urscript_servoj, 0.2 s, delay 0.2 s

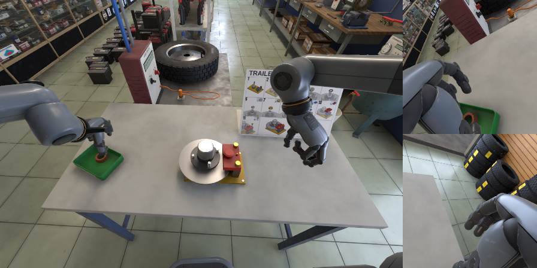R joints 95 82 -101 106 -74 109 3, 401 -296 1082, -1 1 -100, -82 -57 0, 51, tips 17 13 124, 27 81 124, 6 81 125, -13 40 66. L joints 110 101 -122 124 -119 50 -109, 490 304 1037, 1 0 -100, -97 -26 -1, 29, tips 18 -16 108, 27 -78 109, 6 -44 75, -13 -40 66. Torso joints 728. Head -2 49. Camera 128 -3 1480, 66 -2 -75, -4 -100 0
servoj([1.6594, 1.4293, -1.7698, 1.8511, -1.2852, 1.8962, 0.0528]) # right
rq_move(118) # right
set_thumb([0.017, 0.013, 0.124]) # right
set_index([0.027, 0.081, 0.124]) # right
set_middle([0.006, 0.081, 0.125]) # right
set_ring([-0.013, 0.040, 0.066]) # right
servoj([1.9215, 1.7681, -2.1241, 2.1639, -2.0810, 0.8645, -1.8981]) # left
rq_move(178) # left
set_thumb([0.018, -0.016, 0.108]) # left
set_index([0.027, -0.078, 0.109]) # left
set_middle([0.006, -0.044, 0.075]) # left
set_ring([-0.013, -0.040, 0.066]) # left
set_torso([0.728])
set_head([-0.0375, 0.8509])

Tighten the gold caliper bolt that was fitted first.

halt
